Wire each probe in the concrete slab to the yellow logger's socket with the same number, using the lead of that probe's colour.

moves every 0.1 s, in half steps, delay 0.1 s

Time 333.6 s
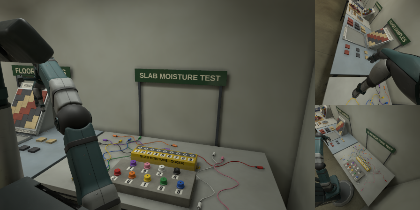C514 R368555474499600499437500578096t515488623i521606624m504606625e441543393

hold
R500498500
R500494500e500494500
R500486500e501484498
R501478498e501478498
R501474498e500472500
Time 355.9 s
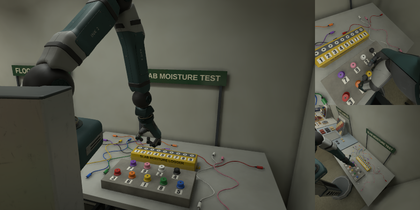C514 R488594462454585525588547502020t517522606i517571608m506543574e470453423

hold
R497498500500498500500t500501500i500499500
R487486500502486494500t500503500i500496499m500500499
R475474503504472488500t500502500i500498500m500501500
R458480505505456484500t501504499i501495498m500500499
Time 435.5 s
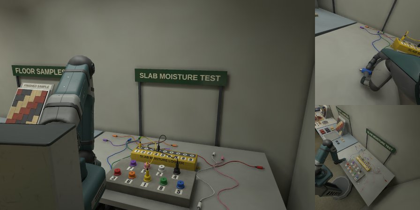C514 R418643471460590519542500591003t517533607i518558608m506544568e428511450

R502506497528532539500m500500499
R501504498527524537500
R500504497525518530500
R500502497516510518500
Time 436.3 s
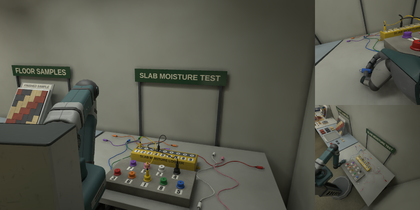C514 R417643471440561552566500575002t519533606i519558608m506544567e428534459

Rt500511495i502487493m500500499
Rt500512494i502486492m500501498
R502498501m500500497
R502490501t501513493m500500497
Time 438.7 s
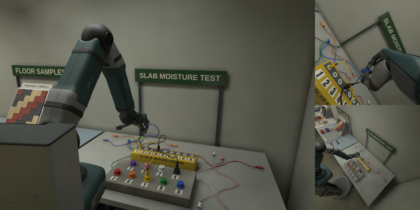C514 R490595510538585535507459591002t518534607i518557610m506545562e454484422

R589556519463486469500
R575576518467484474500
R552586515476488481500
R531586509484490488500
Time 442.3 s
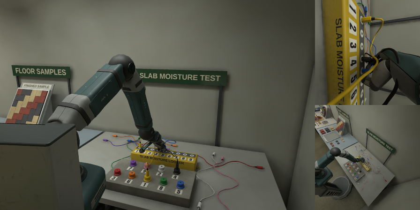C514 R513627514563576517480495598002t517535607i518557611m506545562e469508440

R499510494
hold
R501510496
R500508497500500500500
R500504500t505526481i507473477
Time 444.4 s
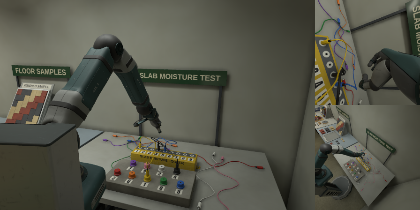C514 R504598522545588516496484599016t517525607i517569608m506543574e459491429

R429486584513524545500
R426512584510524546500
R425534583507522543500
R427550583506522541500
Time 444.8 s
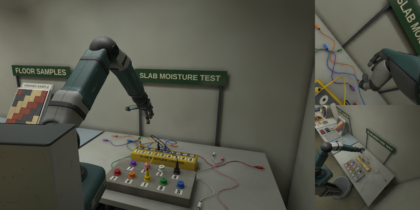C514 R488594539516597517520480596017t517525607i517570608m506543574e455494435

R431564578508524539500
R436576572506524538500
R441586566506524535500
R446592559504522534500
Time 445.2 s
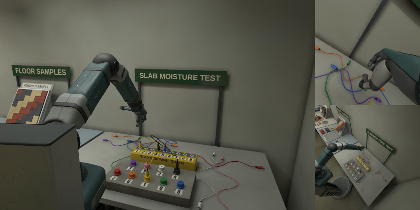C514 R473607555490597520542486590017t517525607i517570608m506543574e452509447

R455590548502522530500
R465584538503520525500
R477572526502516520500
R486558515500512513500
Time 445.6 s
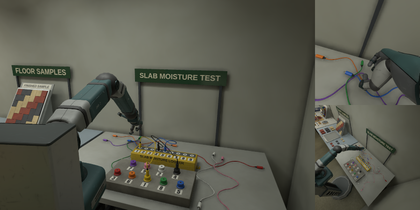C514 R462625566472593524558496582017t517525607i517570608m506543574e450529457

R492532507499506507500
R499510502
hold
hold
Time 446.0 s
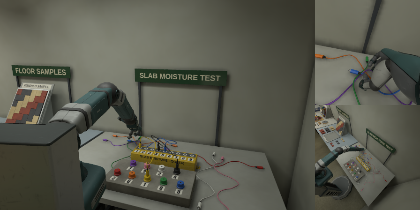C514 R460633569468591525562500578017t517525607i517570608m506543574e449536459

hold
hold
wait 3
R486508512500498500500
R473516522500496500500
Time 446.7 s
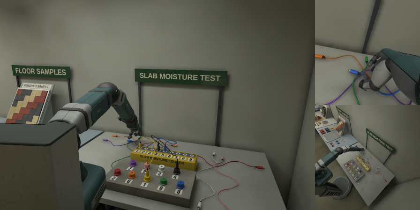C514 R460633569468591526562500578017t517525607i517570608m506543574e449536459

R470526525500496500500
R476530521501496498500
R482530514
R488528509500498500500
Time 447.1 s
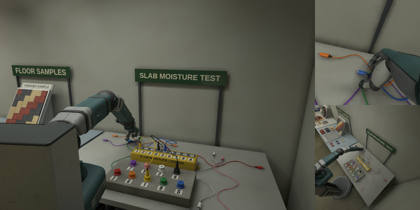C514 R454639574467591525559500581017t517525607i517570608m506543574e447545461

R493522505
R497516500t501505500i501495500
R500508500
Ri500495500
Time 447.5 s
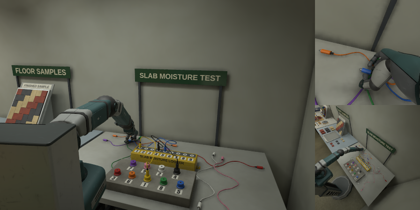C514 R453643574467591524559500581014t517527607i518568608m506543574e446551461

Ri500495500
Ri500495500
Rt500501500i501495500
Rt500502500i501495500
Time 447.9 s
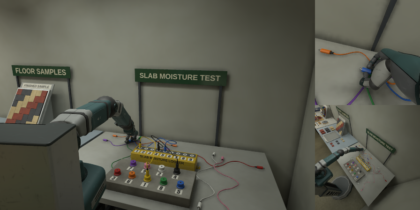C514 R453643574467591524559500581007t518530607i518562608m506543574e446551461

Rt500504500i501495500
Ri501495500
Rt500504500i500495500
Rt500500499i500499499
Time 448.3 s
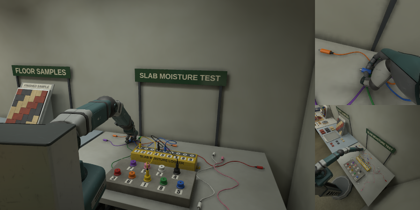C514 R453643574467591524559500581002t518533607i519557609m506543574e446551461

Rt500502498i500497498m500500497
R500500500503502502500
R500502497511514511500t500504498i500496498m500500497
R500502497521526524500i501496498m500500497
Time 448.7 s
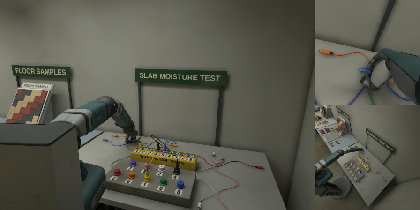C514 R453643574466590527560499580002t518533607i518557609m506543572e446551461

R500504497531532532500m500500497
R501504496534532534500m500500497
R501504496534526532500
R500504497531518525500m500501498
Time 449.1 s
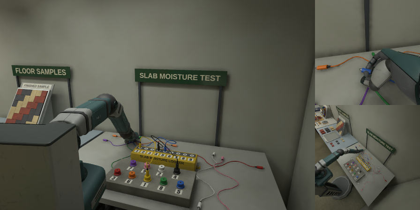C514 R452643575456572554577500564002t518533607i519557609m506543568e446549461

R500504497519510515500
hold
hold
Rt500505497i501493496
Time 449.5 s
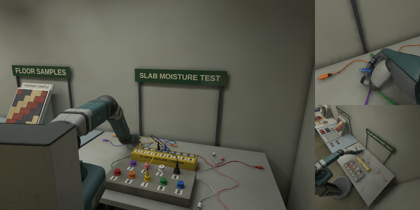C514 R452642575454561565581499559003t518533607i519557609m506544567e446550461

Rt501514493i502486492
Rt503522486i505479484
Rt503526482i505475480m500500498
R500504500m500500497
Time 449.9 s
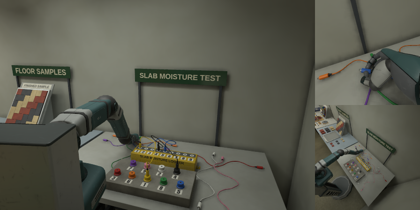C514 R452642575454561565581499559002t518533607i519557609m506544567e446550461

R500496500
R500466497t504527481m500500497
R501430496i506474479
R503400492500500500500t503525483i505476482
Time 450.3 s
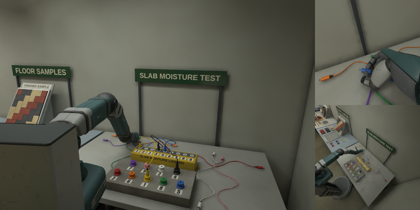C514 R452637575454561564581500559002t518534607i519557609m506545563e446547461

R505386487t502522486i504479485m500501499
R510382477500502500500t502520487i504480485
R516380467t502523485i505478483
R521382460498504499500t503525483i505476481
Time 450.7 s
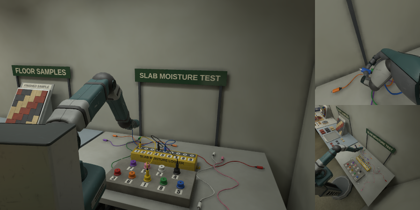C514 R455610570455561565582499557002t518534607i519556610m506546562e447520454

R523386454498504499500t503527480i506475478
R525390449498504496500
R530394442498502493500
R531396438495498486500
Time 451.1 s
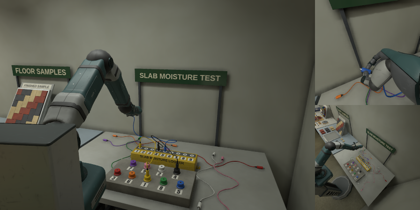C514 R460589560458562566583498555002t518534607i518556610m506546562e447504445

R533398435493496479500
R535400433491494475500
R536404432489492471500
R538408428489490469500
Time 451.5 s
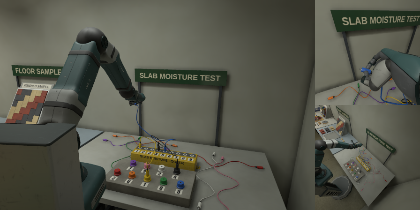C514 R468568546466570562581488558002t518534607i518556610m506546562e447486428

R541414425487490467500
R544426418484490465500
R549440411483490464500
R552454404483490464500
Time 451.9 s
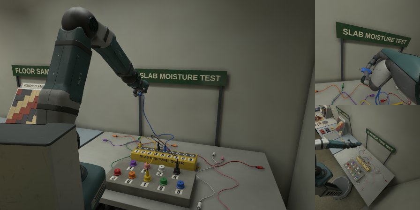C514 R478551529481582554571474565002t518534607i518556610m506546562e446475409

R555466401483492464500
R556476399481492462500
R556484399478492463500
R557496398477492464500
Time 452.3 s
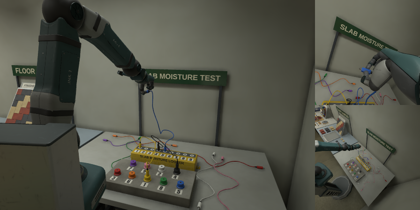C514 R490545507501590543559465573002t518534607i518556610m506546562e442470392

R559508399477494464500
R559518399474494465500
R559528399473494466500
R558536400473496466500
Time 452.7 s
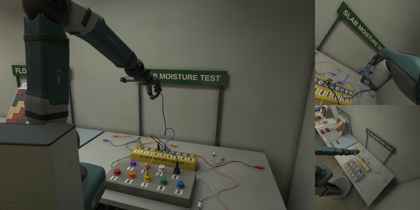C514 R502547486523593528546464581002t518534607i518556610m506546562e438468380

R556542402473496469500
R556554406472496471500
R553566410471496472500
R551578415470496474500
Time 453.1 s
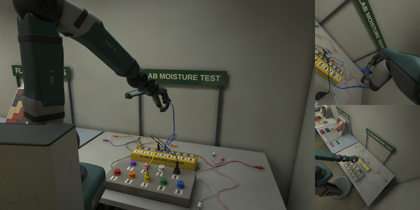C514 R514557465543589512536470589002t518534607i518556610m506546562e435468376

R547584420470496477500
R545590423470496484500
R541594428469496488500
R537602440468494493500
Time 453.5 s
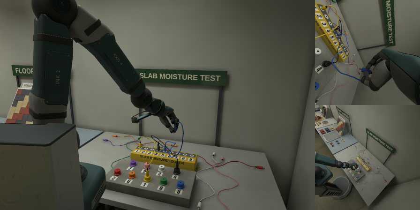C514 R524575448556583495529485595002t518534607i518556610m506546562e442469382

R529608454471492495500
R518614471481492495500
R510618485489494494500
R502608494500498490500
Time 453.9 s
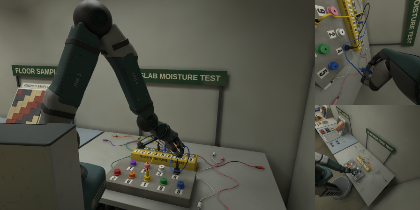C514 R529599440560578484524501597002t518534607i518556610m506546562e460474395

R500594497508500486500
R498576499509500489500
R500556500505500494500
R499532502t503523484i506477481
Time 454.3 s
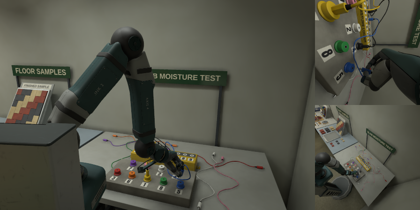C514 R529618439566574488523496597002t518534607i518556610m506546562e480488409

R497510500t502520487i505480485m500500498
Rt501516490i504483488
Rt501514492i503486490m500500499
Rm500500501
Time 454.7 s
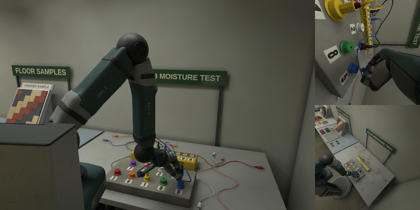C514 R529620439566574488523495597002t518534607i518556610m506546561e483492412

hold
hold
R498500499
hold
hold
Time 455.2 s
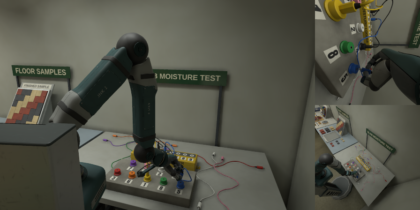C514 R529620439566574488523495597002t518534607i519556610m506546562e483492412

hold
R498500499499494489500
R498502499494488478500
R496504499493486474500
R497504500494488475500
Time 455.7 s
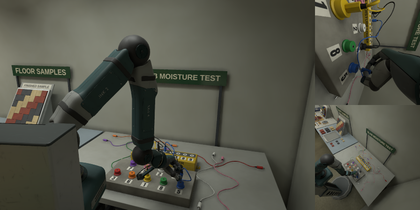C514 R529620439574566490517495598003t518534607i519556610m506546562e486496414

R497502500497492485500
hold
hold
hold
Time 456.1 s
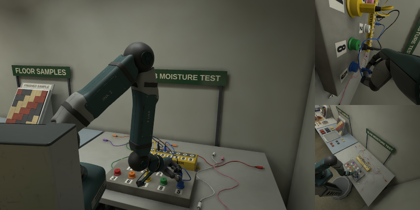C514 R528620439580559493512496599003t518534607i519556610m506546562e487499416

R500500500500500497500
R500502500499498494500
R500504500
R500508500
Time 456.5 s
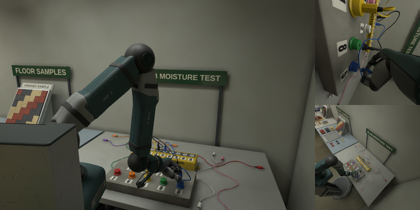C514 R528621439582557493511496599003t518534607i519556610m506546562e488500417

R500510500
R500510500
R500508500
R500508500t502515492i503485490m500499501
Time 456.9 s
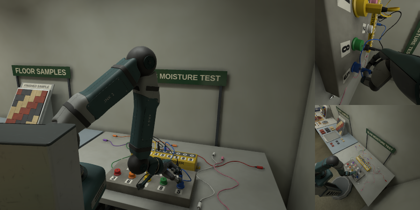C514 R529622439582557493511496599003t518534607i519556610m506546562e489502418

Rt502518490i503482488
Rt503520488i504480486
Rt503523485i505478483
Rt504525484i506476481
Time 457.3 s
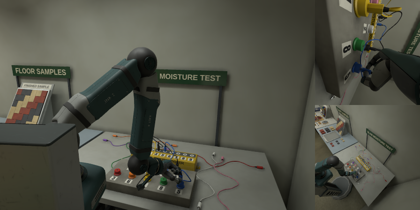C514 R529623440582557493511496599002t518534607i518556610m506545563e490503418

Rt504527481i506475478
R500504500501504508500
R501504498503506515500
R501502498504508518500
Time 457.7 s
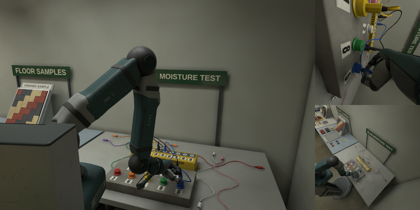C514 R529623440580560493513495599002t517534607i518556610m506545563e489502417

R498504499504508518500
R498508499501506511500
R497510498
R497512498
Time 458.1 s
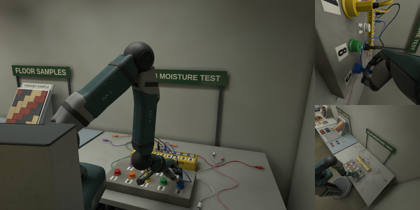C514 R529624439573567490518495598002t517534607i518557610m506545563e488498415

R498514496499500502500
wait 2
R500504497
R501502498500500500500t504521487i505479485
R501500498t501508497i501492496
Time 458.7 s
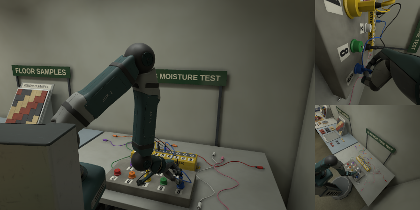C514 R529625439573568490518495598002t517534607i518557610m506545563e488499416

Rt500499500i500501500
Rt500497500i500503500
Rt500494501i500505500
Rt499487499i499514498m500499505
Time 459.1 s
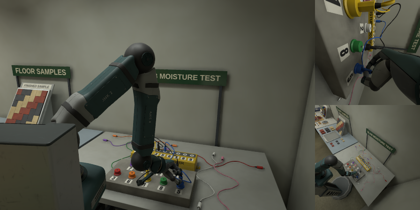C514 R529625439573567490518495598003t517533607i518558609m506545563e488499416

Rt499491499i498514497m500498507
R499500502t500497499i499507498m500498508
R495496503m500500506
R481476511500494500500i500497500m500501505
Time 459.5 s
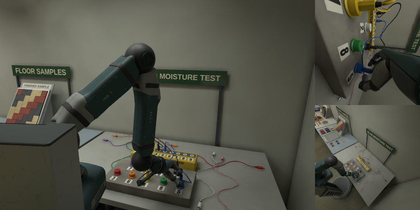C514 R529625439573567490518495598019t516523606i517572607m506543569e488499416

R468450518499492502500i500498501
R480426520501498511500
R505414519503510525500
R529410525506520538500
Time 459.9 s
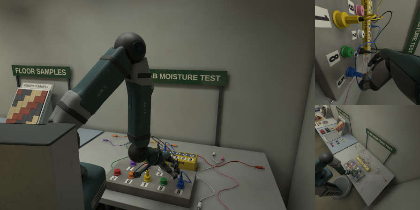C514 R525615442571570492515495599016t517525606i517569608m506544574e479489412

R542412531505528545500t500499500
R548420535506534548500
R550430539509538547500i500501499
R555444543512542543500
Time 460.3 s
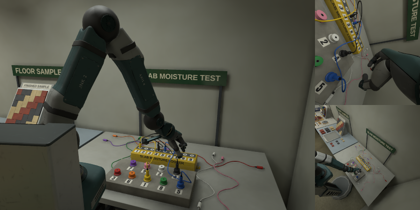C514 R531597448545588485535499594017t517525606i517569608m506544574e463476398

R561458545514544537500
R563476549518546532500
R565492551522548527500
R566508552527550521500
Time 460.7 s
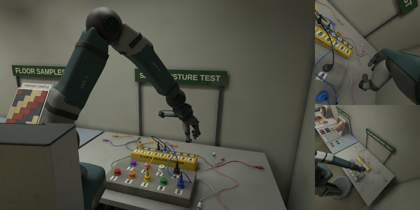C514 R544588460509599487566504575018t517524606i517570607m506544574e470480402

R566520555530548516500
R566532555534546512500
R565542553535544507500
R563552552536542506500
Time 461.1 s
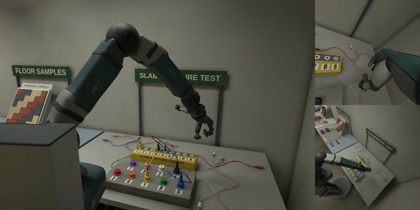C514 R557592471496600506586500551018t517524606i517570607m506544574e478487408

R562558554538538504500
R562564554539536502500
R562570551540534501500
R560574550540532501500
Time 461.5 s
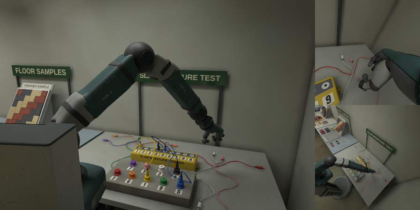C514 R570603484497594533597495523018t517524606i517570607m506544574e489501416

R560576550541528499500
R557578550541526499500
R554580548540524501500
R548574540537522501500
